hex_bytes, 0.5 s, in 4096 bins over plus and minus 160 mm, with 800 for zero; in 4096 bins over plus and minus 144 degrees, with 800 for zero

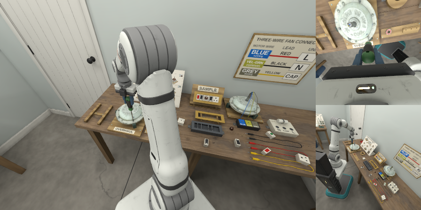R -169 481 547, 0 100 0, 95 0 -31, 31. Base. Head -35 43. Camera 706, 0 68 74, 100 0 0

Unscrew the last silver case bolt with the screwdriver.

8167F0806801801B75CD8800800800800800
